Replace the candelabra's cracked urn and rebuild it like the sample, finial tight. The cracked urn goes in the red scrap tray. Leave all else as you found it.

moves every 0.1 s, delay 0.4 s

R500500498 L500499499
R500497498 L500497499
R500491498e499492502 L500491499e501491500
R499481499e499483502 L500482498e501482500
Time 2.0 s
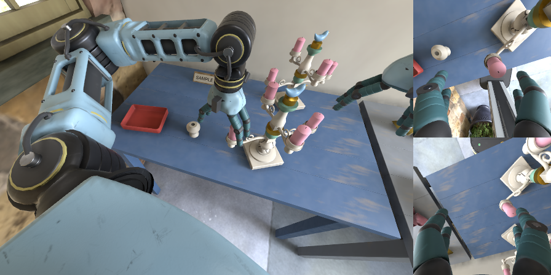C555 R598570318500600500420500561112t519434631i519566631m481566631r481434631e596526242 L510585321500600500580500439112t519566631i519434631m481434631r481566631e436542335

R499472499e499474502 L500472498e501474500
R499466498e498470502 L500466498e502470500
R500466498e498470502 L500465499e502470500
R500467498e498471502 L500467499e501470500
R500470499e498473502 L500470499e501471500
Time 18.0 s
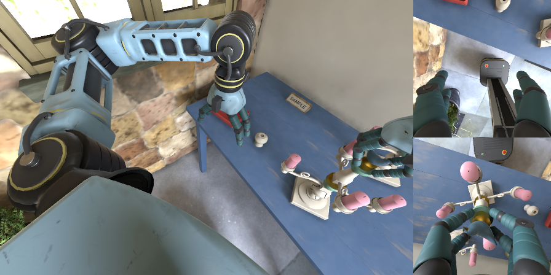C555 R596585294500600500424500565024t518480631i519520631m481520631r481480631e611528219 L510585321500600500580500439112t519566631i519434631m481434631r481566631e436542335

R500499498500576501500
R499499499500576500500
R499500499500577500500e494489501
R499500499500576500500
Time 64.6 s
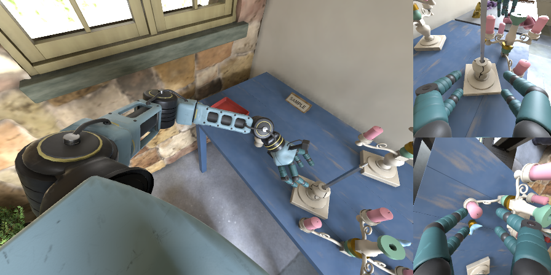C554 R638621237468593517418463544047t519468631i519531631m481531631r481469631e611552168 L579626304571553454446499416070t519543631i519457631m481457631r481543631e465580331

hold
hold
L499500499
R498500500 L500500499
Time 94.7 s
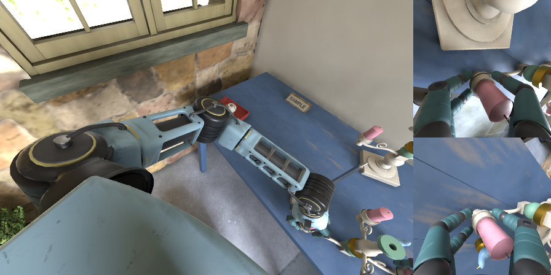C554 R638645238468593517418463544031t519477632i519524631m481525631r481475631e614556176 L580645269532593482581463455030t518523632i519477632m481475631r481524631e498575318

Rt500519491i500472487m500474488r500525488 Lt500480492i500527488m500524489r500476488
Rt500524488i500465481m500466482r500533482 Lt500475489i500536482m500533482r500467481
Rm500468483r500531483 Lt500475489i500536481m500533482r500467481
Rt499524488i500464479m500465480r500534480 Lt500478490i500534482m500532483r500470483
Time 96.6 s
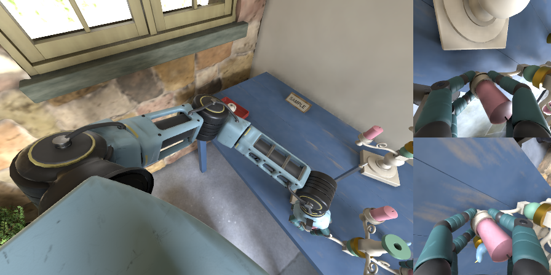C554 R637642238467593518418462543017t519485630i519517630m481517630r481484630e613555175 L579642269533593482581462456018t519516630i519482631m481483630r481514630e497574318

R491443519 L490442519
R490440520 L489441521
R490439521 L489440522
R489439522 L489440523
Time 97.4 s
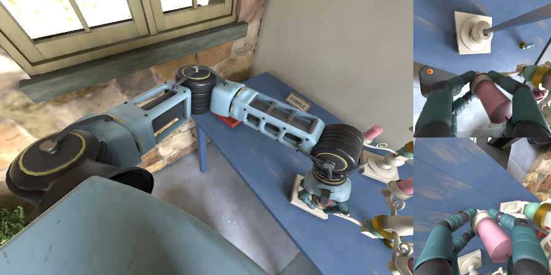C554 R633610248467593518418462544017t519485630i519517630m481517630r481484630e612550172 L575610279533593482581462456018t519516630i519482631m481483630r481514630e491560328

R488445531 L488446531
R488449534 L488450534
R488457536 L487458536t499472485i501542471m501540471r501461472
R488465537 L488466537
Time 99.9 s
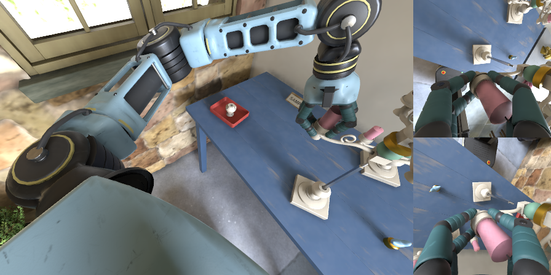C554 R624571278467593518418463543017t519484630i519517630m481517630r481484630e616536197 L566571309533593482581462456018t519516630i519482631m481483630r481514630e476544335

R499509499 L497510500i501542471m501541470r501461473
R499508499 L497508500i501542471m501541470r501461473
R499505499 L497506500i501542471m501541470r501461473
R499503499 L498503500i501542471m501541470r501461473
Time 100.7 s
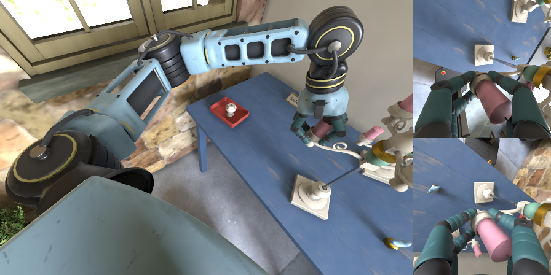C555 R624579278467593518418463543017t519484630i519517630m481517630r481484630e616539197 L566579309533593482582462457018t519516630i519482631m481483630r481514630e475547335

Li502542471m502541470r502461473
Li502542471m502541470r502461473
R499500499 L497500500i502542471m502541470r502461473
R499502499 L497503500i502542471m502541469r502461473
R499508499 L497508500i502542471m502541469r502461473
R499515499 L497515500i502542471m502541469r502461473
R499522498 L497523500i502542471m502541469r502461473
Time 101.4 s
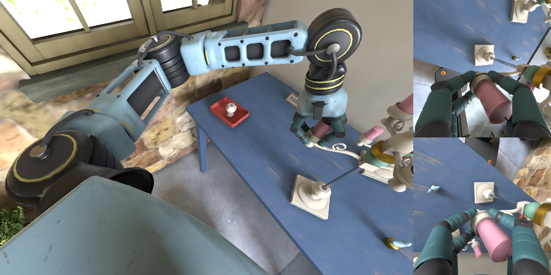C555 R624579278467593518418463543017t519484630i519517630m481517630r481484630e616539197 L566579309533593482582462457018t519516630i519482631m481483630r481514630e475547335

R499529498 L497529500i502542471m502541469r502461473
R499533499499500498500e501508501 L497533500i502542471m502541469r502461473
R499535499e501507502 L497535500i502542471m502541469r502461473
R499535499e501508503 L497536500i502542471m502541469r502461473
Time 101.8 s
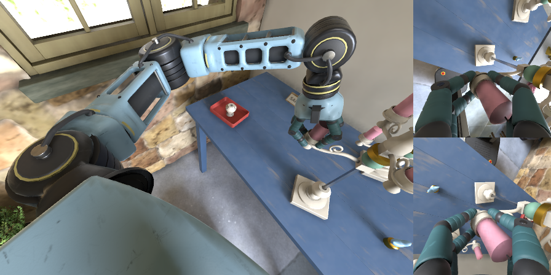C554 R625583278467593518418463543017t519484630i519517630m481517630r481484630e617540196 L566583309533593482582462457018t519516630i519482631m481483630r481514630e475549336

R499535498e501508503 L497536500t498473486i502542471m502541469r502461473
R499535498 L497536500i502542471m502541469r502461473
R499536498 L497536500i502542471m502541469r502461473
R500535499 L497536500i502542471m502541469r502461473
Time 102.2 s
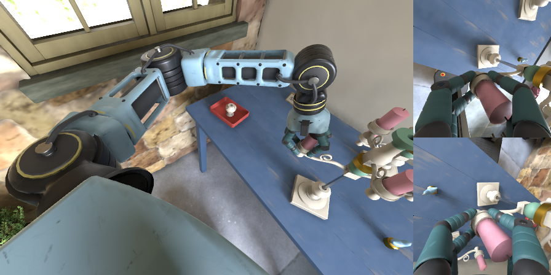C554 R624592278467593517418463543017t519484630i519517630m481517630r481484630e617543196 L566592309533593482582463457018t519516630i519482631m481483630r481514630e474553336

R500535499 L497535500i502542471m502541469r502461473e500512498
R500532499t499528485i501459473m501460472r501540470 L497532501i502542471m502541469r502461473e501510498
R499528498 L497528500i502542471m502541469r502461473e501509498
R499522499 L497523500i502542471m502541469r502461473e501508498
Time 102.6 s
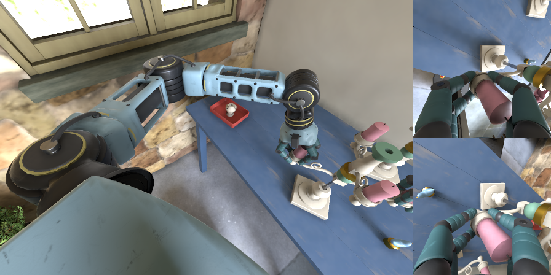C554 R624606278467593517418463543017t519484630i519517630m481517630r481484630e617546196 L566606309533593482582462457018t519516630i519482631m481483630r481514630e473559336

R500516499 L497517500i502542471m502541469r502461473e501507498
R500511499 L497512500i502542471m502541469r502461473e503504498
R500507499 L497507501i502542471m502541469r502461473e502502499
L497504500i502542471m502541469r502461473e502501499
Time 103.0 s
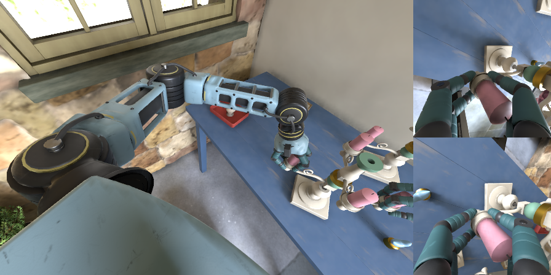C555 R624617278467593517418463543017t519484630i519517630m481517630r481484630e617550197 L566617309533593482582462457018t519516630i519482631m481483630r481514630e473563335

L497501500i502542471m502541469r502461473e503501499
Li502542471m502541469r502461473e502498500
Lt499473487i502542471m502541469r502461473
Li502542471m502541469r502461473
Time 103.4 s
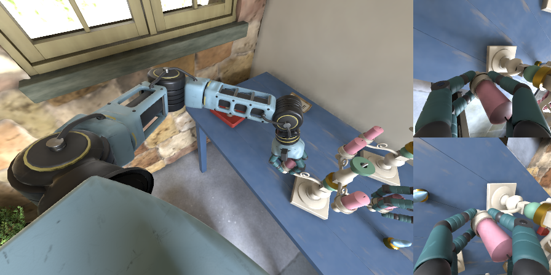C555 R625621278467593517418463543017t519485630i519517630m481517630r481484630e617551198 L566621309533593482582462457018t519516630i519482631m481483630r481514630e473565334

Li502542471m502541469r502461473
R499499498499500499500t499521490i501467482m501467481r501533480 L497500500501500501500t499479491i502534481m502534479r502469482
Rt500508497i500488495m500488495r500512495 Lt500493498i501513496m501513495r501488496
Rt500499500i500501500m500501500r500499500 Lt500501500i500499500m500499500r500501500
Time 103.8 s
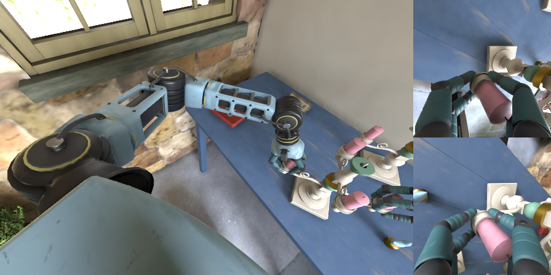C554 R625621278467593518418463543017t519485630i519517630m481517630r481484630e617552198 L566621309533593482582462457018t519516630i519482631m481483630r481514630e473565335

Rt500497500i500503500m500503500r500497500 L498500500t500503500i500497500m500497500r500503500
Rt500495500i500504500m500504500r500495500 Lt500504500i500495500m500495500r500504500
Rt500486500i500513500m500513500r500486500 Lt499513500i500487500m500487500r500514500
R499500500t500486500i500514500m500515500r500486500 Lt499514500i500487499m500488500r500517500
Rt500491500i500509500m500510500r500491500 Li500493500m500492500
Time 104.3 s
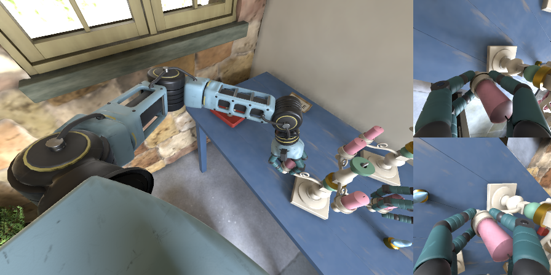C554 R625621278467593517418463543020t519484630i519519631m481519630r481483630e618552198 L566621309534593483582462456021t519518631i519481631m481482631r481516631e473565335

R499499500t500498500i500502500m500502500 Lt500502500r500505500
Li500501500r500499500
Lt500498500
hold
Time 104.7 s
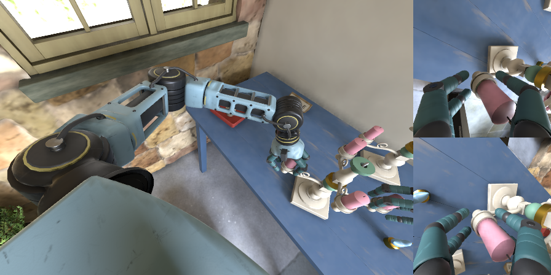C554 R625621278468593517418464543046t519469631i519531631m481532631r481470631e618551198 L566622309533593483582463456047t519532631i519469631m481471631r481530631e473565335

R499496500 L498497500
R499490500 L498490500
R498482500 L499482500
R498471500 L499471500
R498461499t500494500i500506500m500505500r500494500 L499461500
R499454498e499484496 L498454499
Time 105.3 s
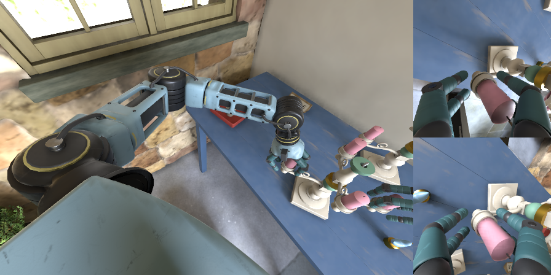C554 R625621278468593517418464543047t519469631i519532631m481532631r481469631e618551198 L566621309532593483582463456047t518532631i519468631m481469631r481532631e473565335

R501452495500498499500i500505500 L498450499t500506500i500494500m500493500r500506500
R506456488499494497500 L498449501499499500500t500517500i500483500m500482500r500517500
R513464479497489495500 L498451504499496500500
R522480468496482491500 L497458513500489500500t500510500
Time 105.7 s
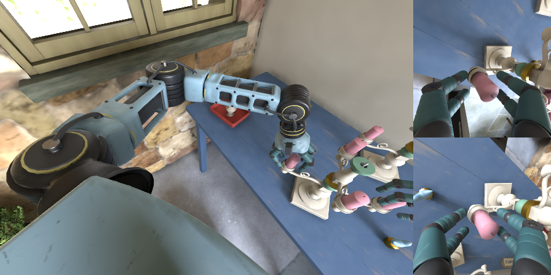C554 R625611278468593517418464543052t519466631i519534631m481534631r481466631e618549197 L566612309533593483582463456047t518532631i519469631m481469631r481531631e473561335

R529497461495474487500 L496466523500480500500r500505500
R531519459496467485500 L494477538500468500500
R530537464497461483500e500507491 L491487550500457500500
R527554473498459484500e500509495 L490495559500449500500
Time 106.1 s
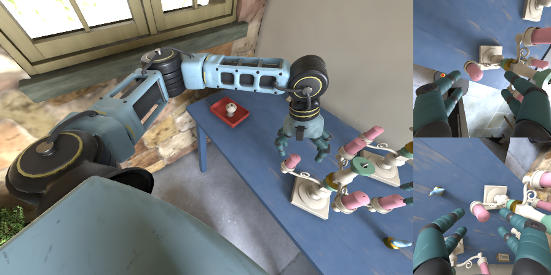C554 R628598274470595513413467538058t519463631i519537631m481537631r481463631e617544194 L566595310533593484583463459076t518547631i519455631m481454631r481545631e473555336

R522564481499459485500 L490499563500446500500
R517565488501463487500 L490500560501449500500
R512560493502468490500 L492500553501455500500
R508547496502476492500 L493500539501466500500
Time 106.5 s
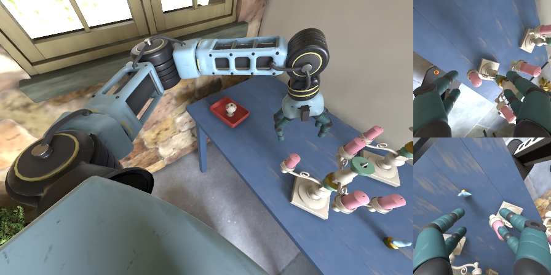C554 R639604261484599502401484504058t519463631i519537631m481537631r481463631e617545190 L564588323537593496593463492080t518548631i519452631m481452631r481548631e470550337

R504533498502484495500 L495500527501477500500
R502518499501491497500 L496500514501487500500
hold
hold
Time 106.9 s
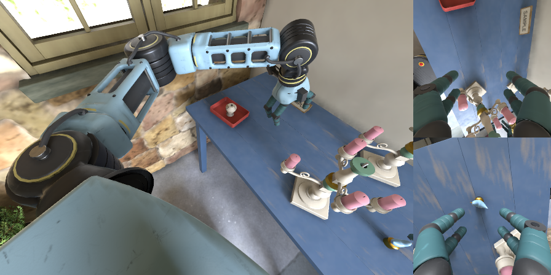C554 R645623257496600499406496468058t519463631i519537631m481537631r481463631e617550189 L562588340533593514585464538080t518548631i519452631m481451631r481548631e467548337

R498500499 L499500500
hold
hold
R498503500
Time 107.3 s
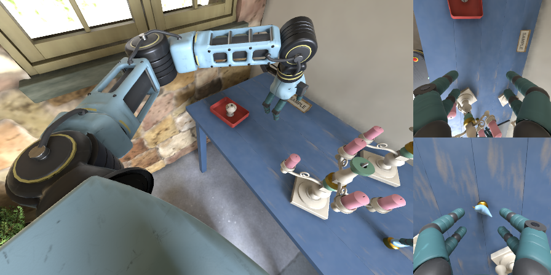C554 R646631257500600500411500454058t519463631i519537631m481537631r481463631e617552190 L560588348530593522575463555080t518548631i519452631m481451631r481548631e468547337

R498507500
R498514500
R499520499
R499525499
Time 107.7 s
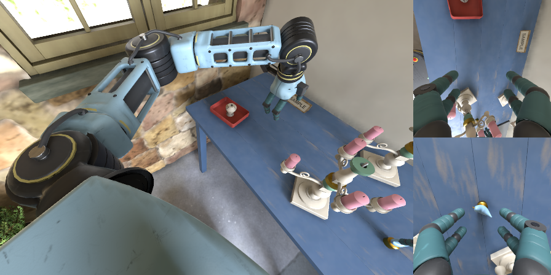C554 R646631257500600500411500454058t519463631i519537631m481537631r481463631e617552190 L560588348530593522575463555080t518548631i519452631m481451631r481548631e468547337

R499527499
R499527499
R499525499e500508510
R499522499e500506510
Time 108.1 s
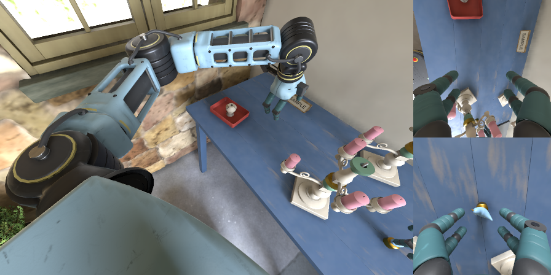C554 R646637257500600500411500454058t519463631i519537631m481537631r481463631e617553191 L561589348530593522575463555080t518548631i519452631m481451631r481548631e468547337

R499518500t500506500i500494500m500494500r500506500e500506510
R499512500t500512500i500488500m500488500r500512500e500504508
R499508499t500512500i500488500m500488500r500512500
R499504499t500512500i500488500m500488500r500512500
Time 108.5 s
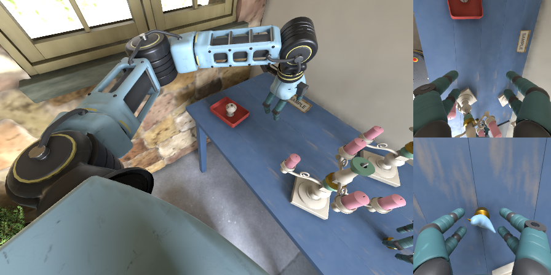C554 R646646257500600499411500454058t519463631i519537631m481537631r481463631e617557194 L561588348530593522575463555080t518548631i519452631m481451631r481548631e468547337

Rt500511500i500488500m500489500r500512500
Rt500511500i500488500m500489500r500512500
R498499500t500501500i500498500m500498500r500502500
Rt500506498i500491497m500491497r500509497
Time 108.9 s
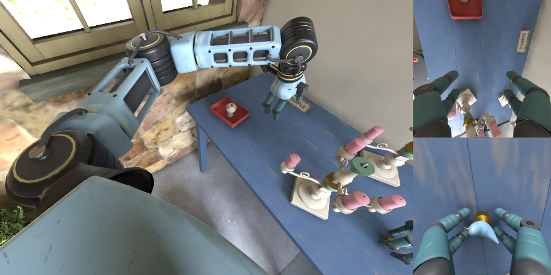C554 R646650257500600500411500454036t519475631i519527631m481526631r481473631e617558196 L561589348530593522575463555080t518548631i519452631m481451631r481548631e468547337

Rt500504500i500495500m500496500r500505500
Rt500503501i500496501r500504501
Rt500502501i500503501m500503501r500497501
Rt500502499i500495498m500495498r500505498
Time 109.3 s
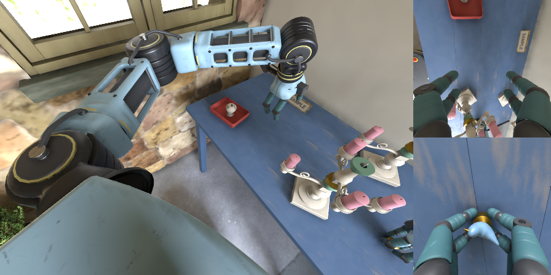C554 R646650257500600500411500454016t519485631i519517631m481517631r481484631e617558196 L560588348530593522575463555080t518548631i519452631m481451631r481548631e468547337

Rt500507496i500487494m500487495r500513494
Rt500509496i500484494m500485494r500516494
Ri500488495m500488495r500513495
Rm500489496
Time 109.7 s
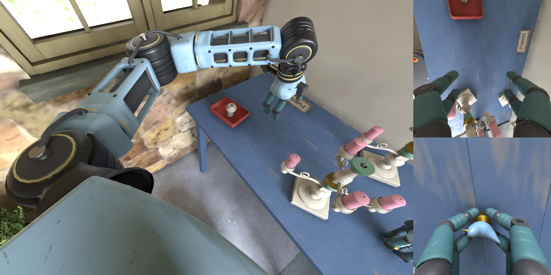C554 R646650257500600500411500454009t519488631i519513631m481514631r481487631e617558196 L561588348530593522575463555080t518548631i519452631m481451631r481548631e468547337

hold
Ri500488495m500488495
hold
hold
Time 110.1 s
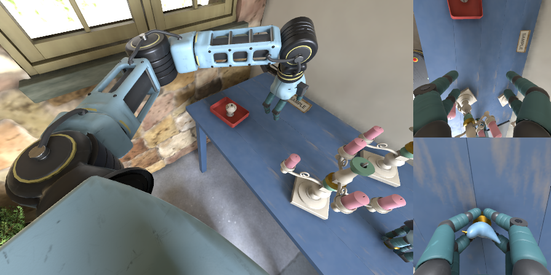C554 R646651257500600500411500454003t519491629i519510630m481511629r481489630e617558196 L560589348530593522575463555080t518548631i519452631m481451631r481548631e468547337

R499496500
R499492500
R499484500
R498476500
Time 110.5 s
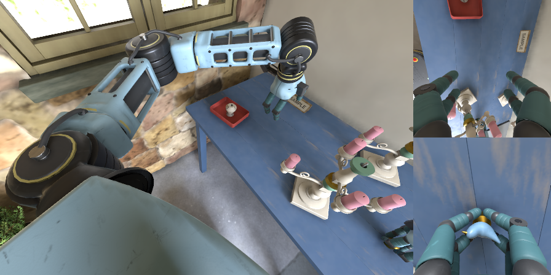C554 R646651257500600500411500454002t520491629i519509630m481511630r481489630e617558196 L560588348530593522575463555080t518548631i519452631m481451631r481548631e468547337

R496464503500497500500
R494454506500493500500i500488494m500487494r500515493
R491442512500486500500t499507497i500487493m500485493r500517492
R488434516500482500500t499508496i500485492m500484492r500518491
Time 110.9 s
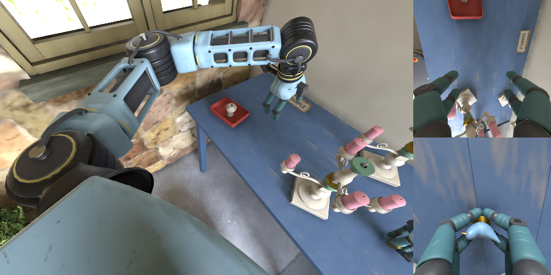C554 R646648257500600500411500454000t520493629i519508629m481510630r481489630e617557195 L560589348530593522575463555080t518548631i519452631m481451631r481548631e468547337

R485428520500478500500e500477504
R482425523500475500500t499507497i500486493
R477425526500474500500
R472427528499473500500
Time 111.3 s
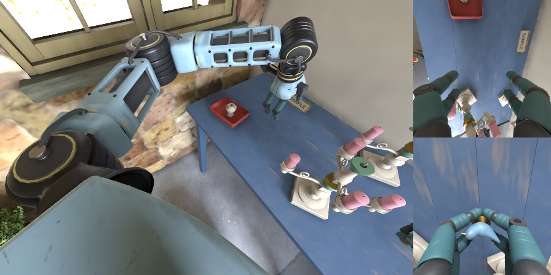C554 R645633259500600500416500446000t520493629i519508629m481510630r481489630e617553192 L560588348530593522575463555080t518548631i519452631m481451631r481548631e468547337

R465431529499473500500
R460435531499472500500
R452442533500473500500e496476529
R446450535500474501500t499506497i500487494m500486493r500517492
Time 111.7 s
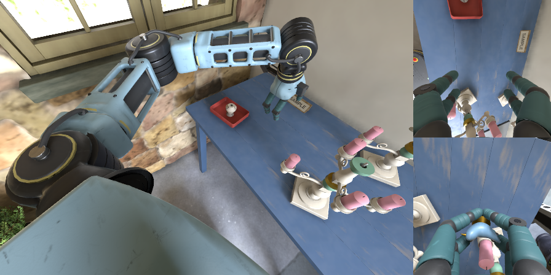C554 R639609267501600501434501425000t520494629i519507629m481510630r481489630e617546192 L560589348530593522575463555080t518548631i519452631m481451631r481548631e468548337

R440460535500475501500
R436469535499477500500t499505497r500516492
R437479533500480500500e490486539
R441486529500483500500r500517492e489488536
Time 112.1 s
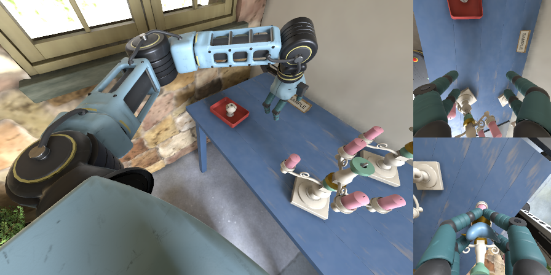C554 R628590276501600500456500410000t520494629i519507629m481510630r481489630e617539200 L560589348530593522575463555080t518548631i519452631m481451631r481548631e468548337

R454492522500488501500t499507497i500486493m500484492r500518491e491493528
R467496514500492501500r500519491e493496521
R482498507m500483492e496498512
hold
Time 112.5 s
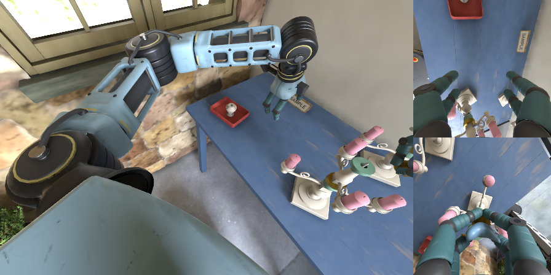C555 R606578288501600500484500401000t520493628i519507629m481510630r481489630e614533211 L561588347530593522575463555080t518548631i519452631m481451631r481548631e468547337

hold
L499499499
hold
Rm500485492r500518491
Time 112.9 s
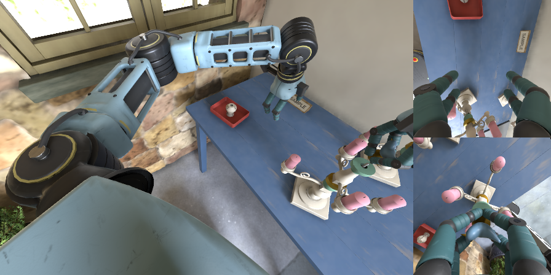C555 R596577293501600499493499400000t520494628i519507629m481509630r481489630e612531219 L561589347530593522575463555080t518548631i519452631m481451631r481548631e468547337

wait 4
R500501499501498500500
R501502499501496500500
R501506499500494500500
R500509499500493500500
R499512499500493500500
R499513500500494500500
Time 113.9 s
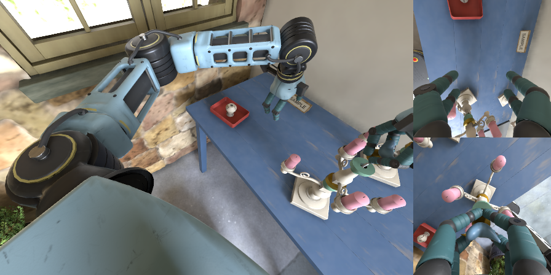C555 R595577293500600500494500400000t520494628i519507629m481509630r481489630e612531219 L560589348530593522575463555080t518548631i519452631m481451631r481548631e468547337

R499512500
R499511499
R499508499
R500507499
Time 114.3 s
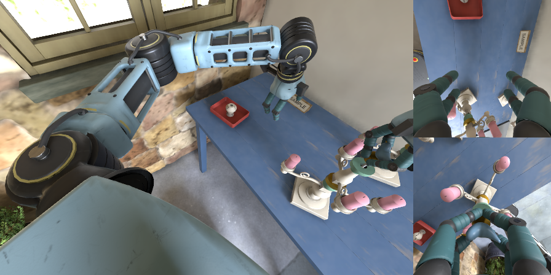C555 R596580293500600500501500400000t520494628i519507629m481509630r481489630e612532219 L560589348530593522575463555080t518548631i519452631m481451631r481548631e468547337

R500504500
hold
hold
hold
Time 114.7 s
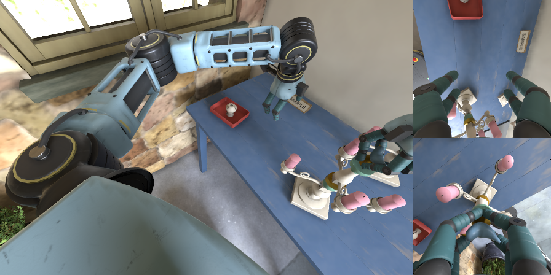C554 R596584294500600500504500400000t520494628i519507629m481509629r481489630e613534219 L561588348530593522575463555080t518548631i519452631m481451631r481548631e468548338

R500501500500524499500i500485492m500483492r500518491
R500501500500549499500e498495501
R500501500500568499500
R500500500500575500500e498493500
